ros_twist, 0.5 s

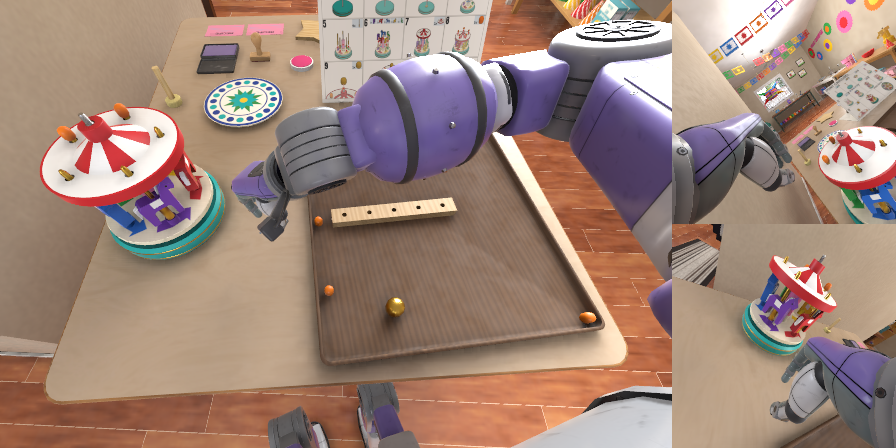R 443 13 811, 0 0 -100, 78 63 0, 19, tips 15 23 125, 15 71 125, 6 43 74, -10 41 66. L 519 363 1039, 43 -24 -87, -76 42 -50, 10, tips 15 -34 125, 21 -60 126, 4 -59 125, -12 -60 122. Base. Head -18 59. Camera 174 -21 1204, 48 -16 -86, -31 -95 0

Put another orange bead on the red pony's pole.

right_twist: {linear: {x: -0.012, y: -0.016, z: -0.029}, angular: {x: 0.00, y: 0.00, z: 0.00}}
right_gripper: {position: 0.019}
right_thumb: {thumb_x: 0.000, thumb_y: 0.000, thumb_z: 0.000}
right_index: {index_x: 0.000, index_y: 0.000, index_z: 0.000}
right_middle: {middle_x: 0.000, middle_y: 0.000, middle_z: 0.000}
right_ring: {ring_x: 0.000, ring_y: 0.000, ring_z: 0.000}
left_twist: {linear: {x: 0.000, y: 0.000, z: 0.000}, angular: {x: 0.00, y: 0.00, z: 0.00}}
left_gripper: {position: 0.010}
left_thumb: {thumb_x: 0.000, thumb_y: 0.000, thumb_z: 0.000}
left_index: {index_x: 0.000, index_y: 0.000, index_z: 0.000}
left_middle: {middle_x: 0.000, middle_y: 0.000, middle_z: 0.000}
left_ring: {ring_x: 0.000, ring_y: 0.000, ring_z: 0.000}
cmd_vel: {linear: {x: 0.000, y: 0.000}, angular: {z: 0.000}}
head: {pan: 0.00, tilt: 0.00}
